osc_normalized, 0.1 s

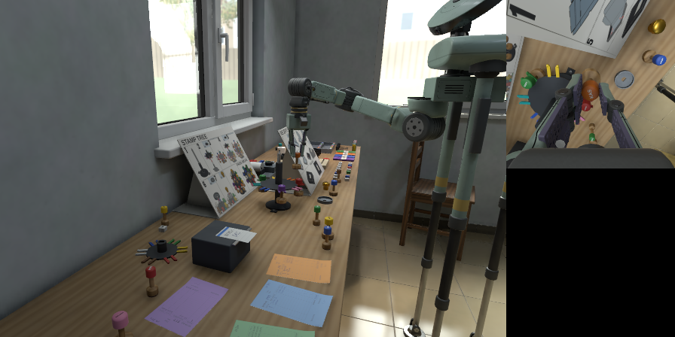R 675 115 191, 0 0 -100, -91 -42 0, 23. Base. Camera 460 1304 436, 31 -92 -25, -95 -32 0

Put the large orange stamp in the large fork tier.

[-0.001, 0.003, -0.019, 0.000, 0.000, 0.000, 1.00, 0.000, 0.000, 0.000]
